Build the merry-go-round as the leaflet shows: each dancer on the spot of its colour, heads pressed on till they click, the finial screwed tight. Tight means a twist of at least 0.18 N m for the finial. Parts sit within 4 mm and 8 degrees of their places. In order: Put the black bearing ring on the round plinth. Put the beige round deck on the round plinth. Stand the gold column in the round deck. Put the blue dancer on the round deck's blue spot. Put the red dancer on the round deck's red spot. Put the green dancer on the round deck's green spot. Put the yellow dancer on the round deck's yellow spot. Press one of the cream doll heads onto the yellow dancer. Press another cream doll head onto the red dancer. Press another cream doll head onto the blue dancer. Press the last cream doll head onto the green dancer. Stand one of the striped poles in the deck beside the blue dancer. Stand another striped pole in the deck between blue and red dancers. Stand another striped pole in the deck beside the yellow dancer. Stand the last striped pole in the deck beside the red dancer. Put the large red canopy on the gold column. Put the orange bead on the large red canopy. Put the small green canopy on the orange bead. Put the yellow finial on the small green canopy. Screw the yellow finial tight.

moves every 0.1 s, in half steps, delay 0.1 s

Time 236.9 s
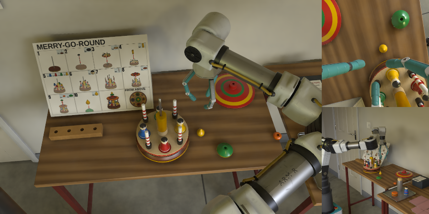C554 R531700405499600500434499425043t500472699i524514700m476514700e589638334

R591536613
R590542612
R589548610e459510548
R587556606
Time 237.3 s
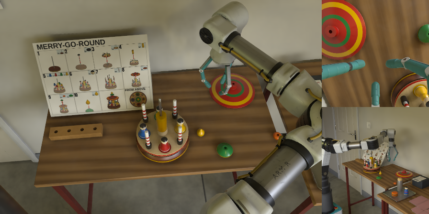C554 R546705423499600499434499425043t500472699i524514700m476514700e585640340

R583562604
R575574595502500496500
R566580584
R546578559
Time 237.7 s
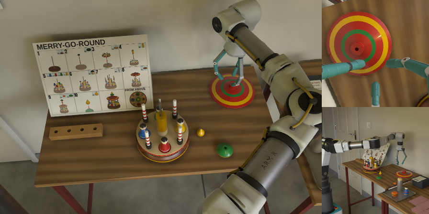C554 R559715440499600499434499425043t500472699i524514700m476514700e577642349

R529564536
R512542516
hold
hold
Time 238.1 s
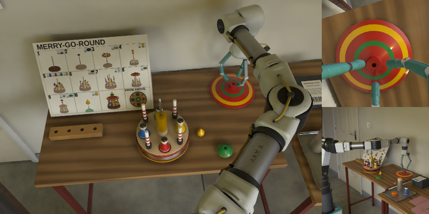C554 R566726448500600500434500425043t500472700i524514700m476514700e571647355

hold
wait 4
R497494495
hold
hold
